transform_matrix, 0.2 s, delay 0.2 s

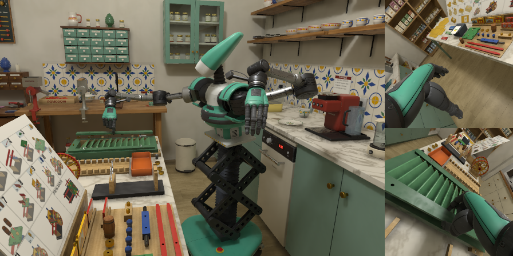R 601 -229 941, 0 1 -100, 21 98 1, 16, tips 15 27 124, 17 69 125, 6 45 63, -10 43 56, -22 42 51. L 235 567 1130, 1 0 -100, -57 -82 -1, 96, tips 15 12 123, 21 -106 124, 4 -106 125, -13 -107 122, -28 -104 102. Base. Camera 779 1340 1366, -38 -89 -25, -92 39 2
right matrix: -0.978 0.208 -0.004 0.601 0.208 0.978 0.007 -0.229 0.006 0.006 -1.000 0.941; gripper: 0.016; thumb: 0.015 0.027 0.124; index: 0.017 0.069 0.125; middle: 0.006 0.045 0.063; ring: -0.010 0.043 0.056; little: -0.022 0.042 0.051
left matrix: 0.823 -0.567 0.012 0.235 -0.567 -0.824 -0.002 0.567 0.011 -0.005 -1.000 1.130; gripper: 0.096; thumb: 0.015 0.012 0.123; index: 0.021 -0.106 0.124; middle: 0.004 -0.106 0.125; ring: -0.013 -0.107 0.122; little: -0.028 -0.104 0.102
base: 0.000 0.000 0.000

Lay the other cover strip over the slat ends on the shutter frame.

right matrix: -0.969 0.248 -0.003 0.601 0.248 0.969 0.007 -0.229 0.005 0.006 -1.000 0.940; gripper: 0.000; thumb: 0.019 0.054 0.115; index: 0.019 0.042 0.115; ring: -0.011 0.043 0.056
